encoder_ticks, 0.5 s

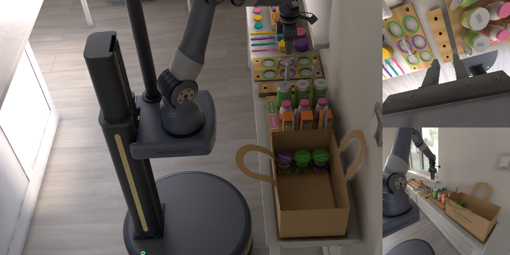R joints -31 32 80 0 67 31, 462 240 232, 0 -1 -100, -1 -100 1, 30. Torso joints 497. Base. Camera 256 -1338 1468, -9 69 -72, 99 2 -11
1697,2417,2961,2044,2816,2404,30,497,0,0,2048

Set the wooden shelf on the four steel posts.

1618,2536,2860,2045,2797,2488,33,497,0,0,2048
